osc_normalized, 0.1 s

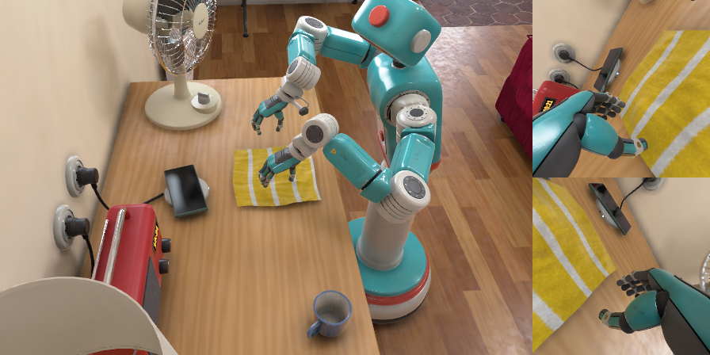R 402 67 805, -1 -1 -100, 99 12 -1, 37, tips 10 10 82, 14 56 83, 3 57 82, -8 56 80, -18 58 72. L 394 232 802, 0 -1 -100, -100 4 0, 45, tips 10 -3 82, 14 -57 83, 2 -58 83, -8 -58 80, -18 -59 72. Camera 466 927 1507, -5 -70 -71, -100 6 0

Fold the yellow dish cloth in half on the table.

[0.007, 0.051, -0.002, 0.000, 0.000, 0.000, -0.19, 0.000, 0.000, 0.000, 0.000, 0.000, 0.000, 0.000, 0.000, 0.000, 0.000, 0.000, 0.000, 0.000, -0.007, 0.000, -0.002, 0.026, 0.004, 0.000, 0.000, 0.000, -0.13, 0.000, -0.037, 0.000, 0.000, 0.025, 0.000, 0.000, 0.014, 0.001, 0.000, 0.000, 0.000, 0.000, 0.000, 0.000]
